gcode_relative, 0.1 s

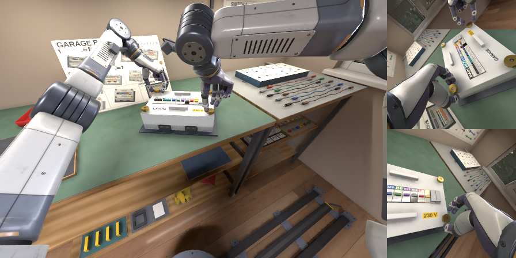R 509 -75 114, 0 0 -100, 76 -65 0, 32, tips 15 23 125, 24 70 125, 6 71 125, -10 40 66, -21 39 59. L 685 137 94, 0 0 -100, 0 100 0, 32, tips 14 -23 124, 24 -70 126, 6 -70 125, -10 -40 66, -21 -39 60. Base. Head -2 41. Camera 133 -3 337, 75 -3 -66, -4 -100 0

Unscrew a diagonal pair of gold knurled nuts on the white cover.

T2 G91 G1 X0.0 Y0.0 Z0.0 A0.0 B0.0 C0.0 S32.9
